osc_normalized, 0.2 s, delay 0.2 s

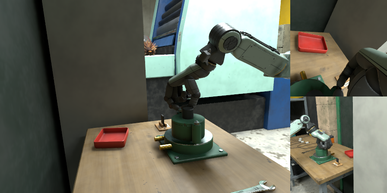R 693 33 917, 8 7 -99, 64 -77 0, 0, tips 22 41 128, 24 68 131, 8 52 82, -13 48 73. Camera 896 643 1110, -14 -97 -21, -99 15 -5

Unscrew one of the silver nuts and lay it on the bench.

[0.006, 0.000, 0.003, -0.003, 0.006, 0.419, 1.00, 0.000, 0.000, 0.000, 0.000, 0.000, 0.000, 0.000, -0.001, -0.007, 0.000, 0.003, -0.010]
